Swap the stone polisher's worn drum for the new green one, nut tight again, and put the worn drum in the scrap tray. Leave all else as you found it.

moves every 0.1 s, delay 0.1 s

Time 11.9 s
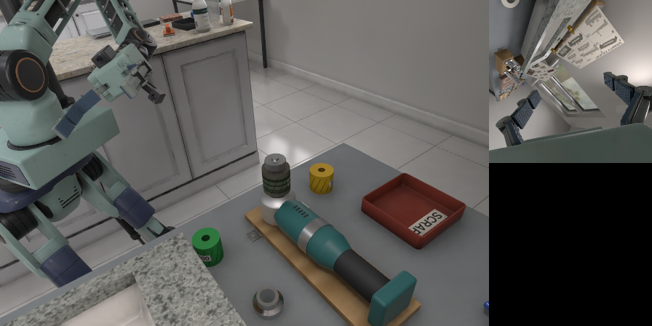C535 R439547368499507400591459496138e393503502

hold
B503503500
B511509500
B521518500
B528524500
B531527500
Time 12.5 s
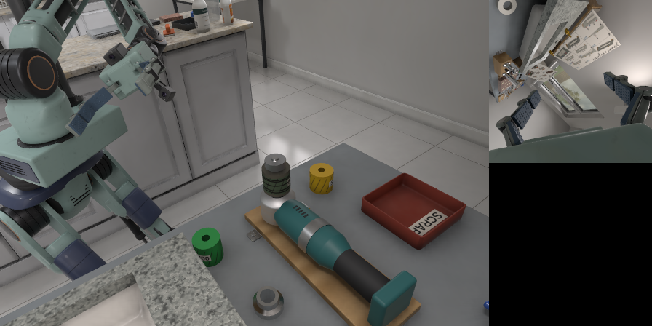C535 R449547370499507400591459496138e403503504

B529525500
B522520500
B513511500
hold
hold
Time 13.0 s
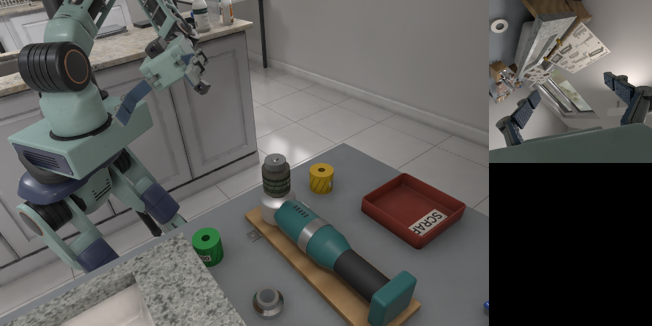C535 R462547374499507400591459496138e416503508

hold
hold
hold
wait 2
R500500500501501497500
R501501499504502492500
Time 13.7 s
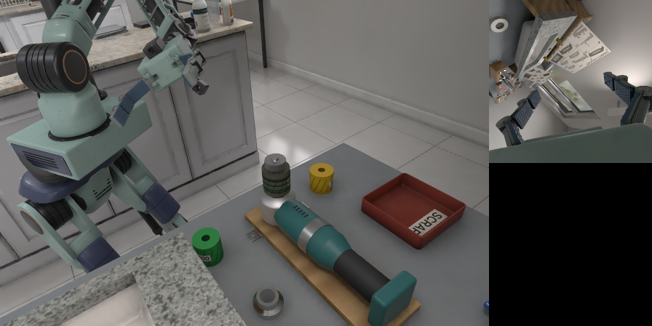C535 R461547374499507400591459496138e415503507

R502502499506503487500e500481488
R502502498508505483500
R502503497510508478500e499469479
R502504496512510474500e499466473
R501504495514513471500e497464468
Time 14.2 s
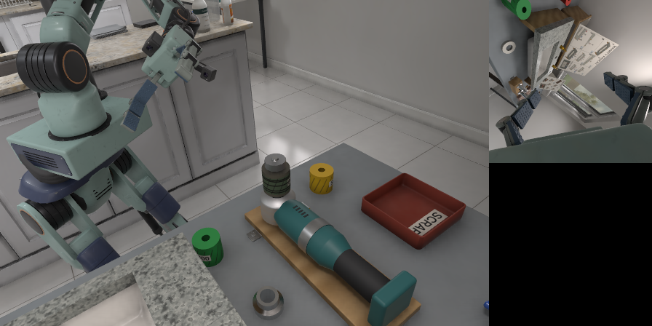C535 R462548372493522403572434480138e415489498

R501504495515515470500e496463464
R501505494515517470500e495464460
R501506494515519470500e494466457
R500506493516521471500e492468455
R499506493516522473500e491472454
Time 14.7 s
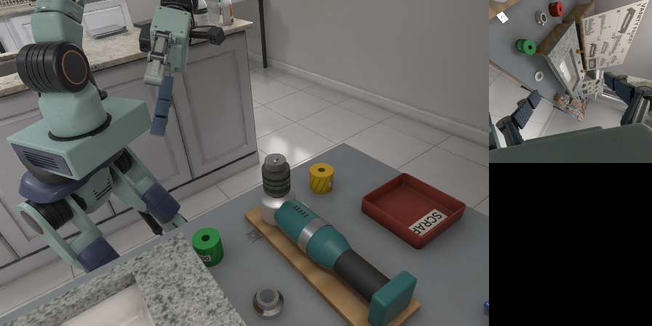C535 R462551369487555417516419444138e412470475

R500507495515521476500e490476455
R502508499513519480500e490481460
R504508503511515484500e490485465
R506508507509511488500e490490471
R506508510507507492500e491493477
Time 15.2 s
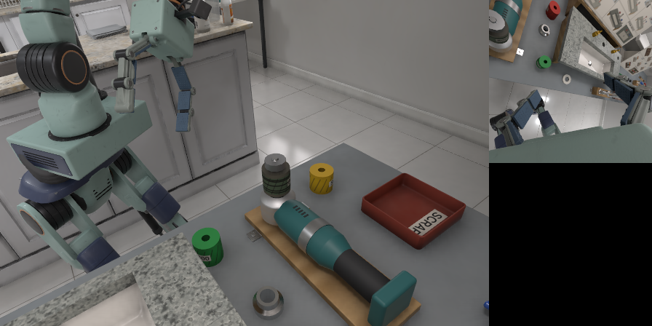C535 R463555368488578439464439429138e407460455

R505505508505505495500e494496484
R503502504e497497491
R501501501
R500501500500500500500
hold
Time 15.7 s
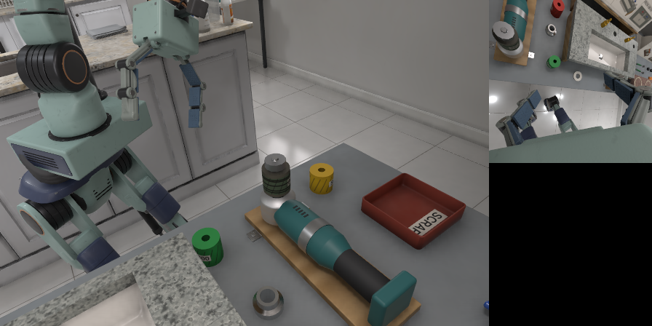C535 R465557371490583445456446428138e405459450

hold
hold
R501499501500501499500
R503497501501503497500
R505495501502506493500e495498494
R508494500502510490500e493497490
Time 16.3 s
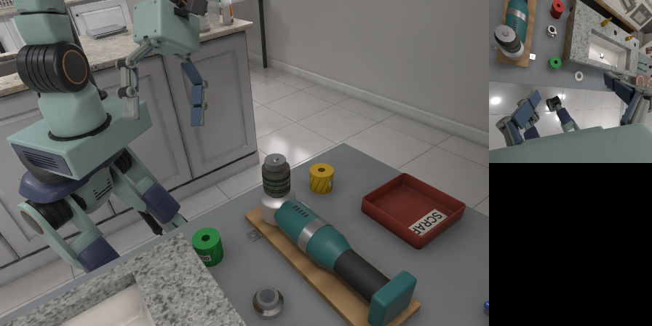C535 R466555371491584446449450430138e404459449

R510492501503514487500e493497488
R512491501505518485500e492497485
R514490501506521483500e492497482
R516489500508524482500e493497479
R516490500509527482500e494497477
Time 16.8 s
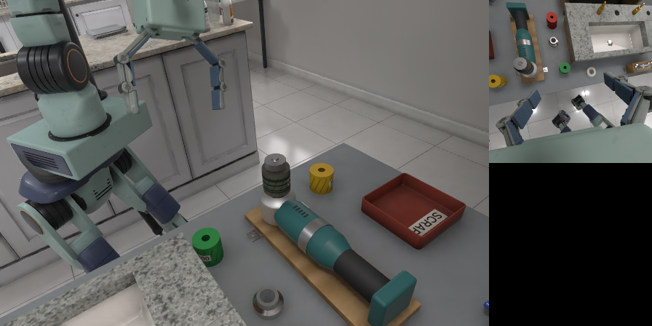C535 R473550371500590457417476450138e400457441

R517491499511530481500e496498474
R518493499512532482500e499499473
R519495498513534484500
R519498496515537486500
R519501495515539488500e511503471
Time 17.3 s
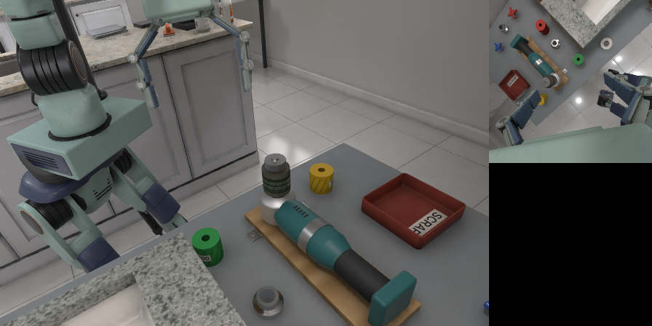C535 R483547370509597476401511509138e401457425

R519504495515540491500e516504475
R521506497514541493500e520506477
R519509494513540496500e522507479
R519511494512539498500e525508483
R520512496510539499500e528509487
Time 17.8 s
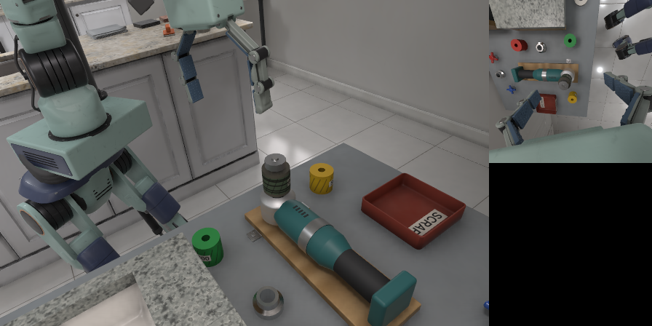C535 R493551367509599495437510577138e412460413

R519513497508537501500e528510491
R518512497507535502500e529511494
R518512497505533503500e529511498
R517510498503531503500e527510502
R515509500501528503500e525510504
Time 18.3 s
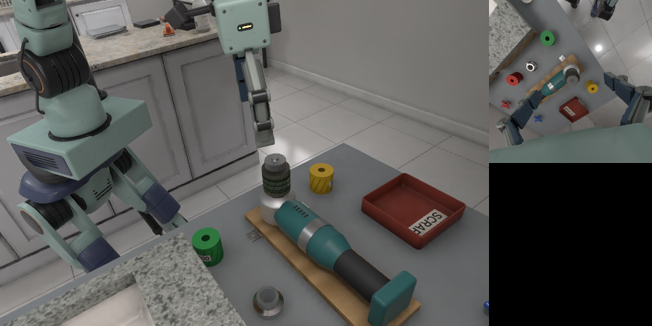C535 R503557366505600503497498600138e428466410

R514507500500524503500e522509506
R513505501499521503500e520508506
R512504501499518502500e517507507
R510503501499514502500e513506507
R507502501499510501500e509505505
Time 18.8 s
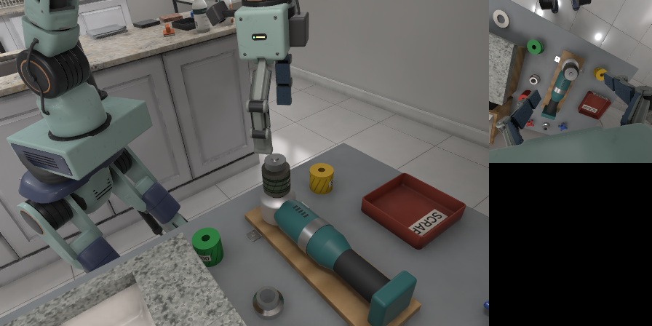C535 R510560366500600501534499594138e438471414

R504501501499507501500e506503504
R502501501
R501500500500501500500
hold
hold
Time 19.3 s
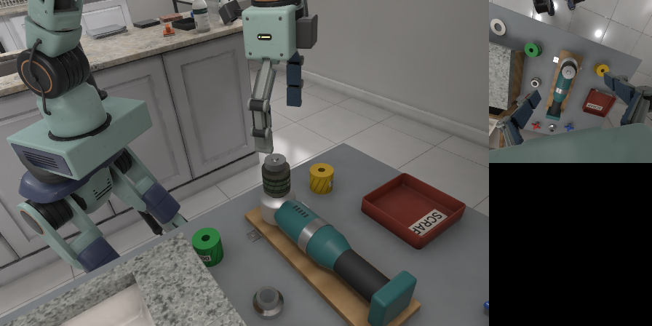C535 R511560366500600500541500591138e440471415

hold
R497510501500508500460e502500507
R493520502500516500460e510503520
R493525503500518500460e519508529
R496524502499515500460e522512529
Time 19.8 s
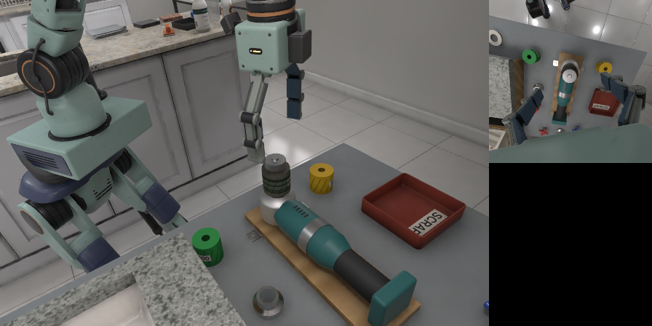C535 R509567367500600501556499583116e444473422

R498520500499511500460e518511521
R499514500499507500468e512509512
R499508499e507505506
hold
hold
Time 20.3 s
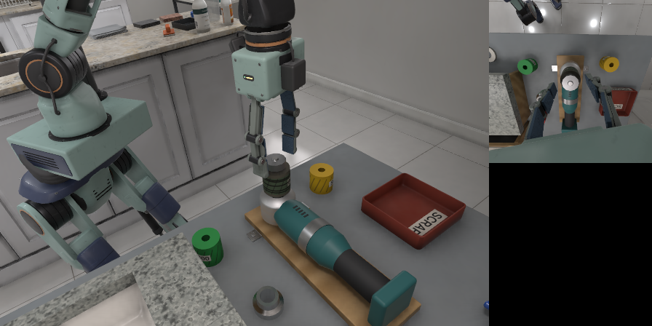C535 R508574367500600500566500576070e450477428

hold
hold
R500501501500500500460
R500502501501500500460e503503503
R500502501501500500460e503503503
R500501500500496500460e502501502
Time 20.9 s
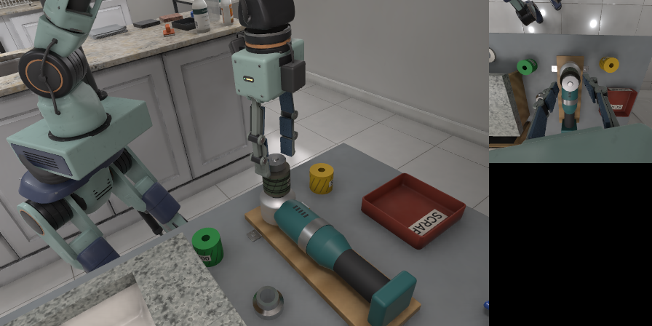C535 R508575368500600500565500576047e451478429

R500500500500477500460e499499499
R500500501500456500464
R500500500500446499500
R500500500500444499500
R500500500500444499500e489493485
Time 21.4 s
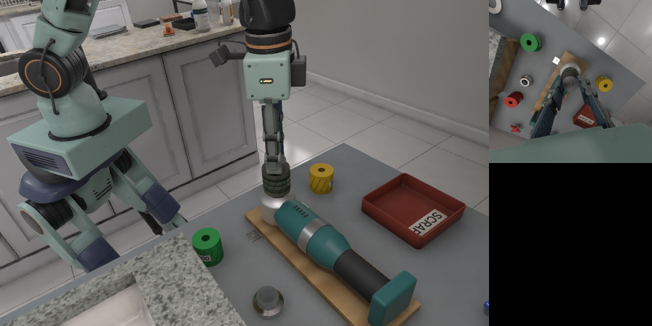C535 R508575368500600500497500600034e448476425

R500500500501444499500
R500500500501444499500
R500500500501444499500
R500500500501444499500
R500500500501444499500
